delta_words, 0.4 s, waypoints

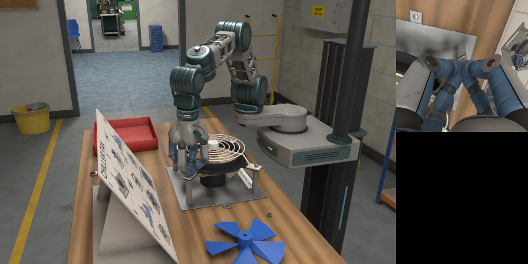R -31 479 878, -1 100 0, -95 -1 32, 1, tips 0 -10 156, 8 0 155, 0 9 156, -9 0 155. Base. Camera 597, 0 38 92, 100 1 0

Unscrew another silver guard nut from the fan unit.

R right 1 down 5 ccw 57 close 1t500502499i497500499m500495497r502500499 B500500501
